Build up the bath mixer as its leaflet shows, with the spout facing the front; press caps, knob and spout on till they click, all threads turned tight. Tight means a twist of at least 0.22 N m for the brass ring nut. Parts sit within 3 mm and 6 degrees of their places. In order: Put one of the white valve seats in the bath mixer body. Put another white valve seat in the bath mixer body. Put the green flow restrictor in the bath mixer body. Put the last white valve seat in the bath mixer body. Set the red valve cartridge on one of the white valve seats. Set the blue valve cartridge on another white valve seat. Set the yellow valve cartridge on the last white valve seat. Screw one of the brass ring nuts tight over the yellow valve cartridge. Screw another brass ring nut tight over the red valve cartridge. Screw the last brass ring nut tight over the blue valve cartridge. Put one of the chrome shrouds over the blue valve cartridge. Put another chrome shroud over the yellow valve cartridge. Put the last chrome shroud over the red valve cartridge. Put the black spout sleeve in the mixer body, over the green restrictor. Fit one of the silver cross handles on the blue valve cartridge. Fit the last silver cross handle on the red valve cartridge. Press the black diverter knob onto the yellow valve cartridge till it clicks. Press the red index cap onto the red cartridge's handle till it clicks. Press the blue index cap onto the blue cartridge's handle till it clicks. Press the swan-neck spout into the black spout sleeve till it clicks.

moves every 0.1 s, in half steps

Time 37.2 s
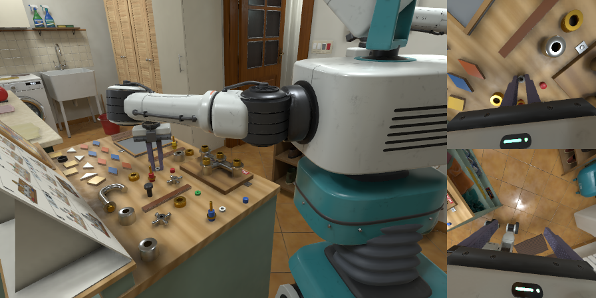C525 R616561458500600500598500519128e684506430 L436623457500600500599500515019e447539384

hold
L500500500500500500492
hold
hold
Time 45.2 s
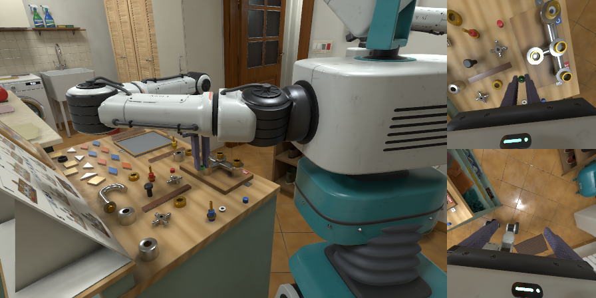C525 R616561458500600500598500519128e684506430 L483602427498600502584500554019e441534360

L546466597507500504500e521468608
L547472598507500504500e526470600
L548474598509500503500
L544482590509500503500
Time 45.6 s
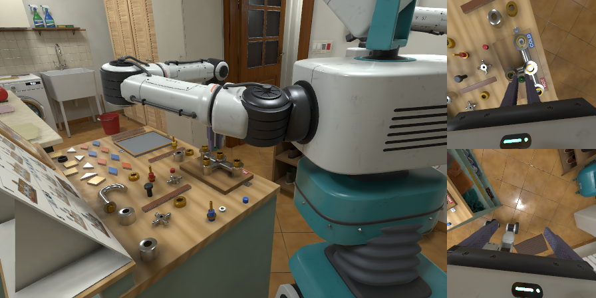C525 R616561458500600500598500519128e684506430 L492596445496600506584501554019e447528384

L530510559
L512538525504500501500
L502536507
L500518500
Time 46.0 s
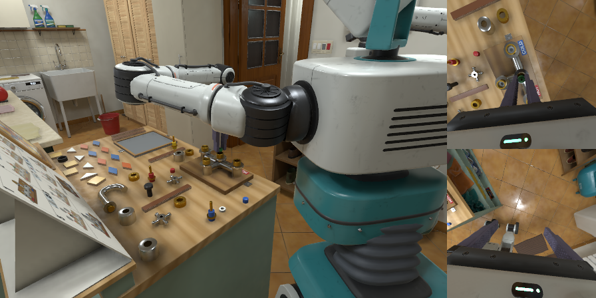C525 R616561458500600500598500519128e684506430 L496601453494599508584500554019e451529391

L500506500
hold
hold
hold
